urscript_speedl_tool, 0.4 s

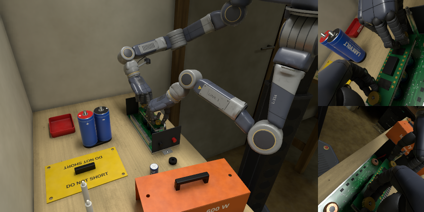R -55 515 868, 0 100 1, 65 1 -76, 17, tips 16 32 124, 23 63 125, 6 64 125, -10 42 56, -22 42 51. L 10 513 737, 0 100 1, 99 0 -17, 20, tips 15 -29 124, 24 -64 125, 6 -64 125, -10 -40 66, -21 -39 59. Base. Camera 611, 1 51 86, 100 -3 0

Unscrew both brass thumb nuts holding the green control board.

speedl(in_tool([-0.001, -0.001, -0.003, 0.00, -0.01, -1.90]), a=5) # right
rq_move(252) # right
set_thumb([-0.001, 0.002, -0.003]) # right
set_index([0.001, -0.001, -0.001]) # right
set_middle([0.000, -0.002, -0.003]) # right
set_ring([0.000, 0.000, 0.000]) # right
set_little([0.000, 0.000, 0.000]) # right
speedl(in_tool([-0.001, 0.000, 0.000, 0.01, 0.01, -1.90]), a=5) # left
rq_move(243) # left
set_thumb([0.001, -0.003, 0.000]) # left
set_index([0.000, 0.000, 0.000]) # left
set_middle([0.000, 0.000, 0.000]) # left
set_ring([0.000, 0.000, 0.000]) # left
set_little([0.000, 0.000, 0.000]) # left
set_base([0.000, 0.000, 0.000])
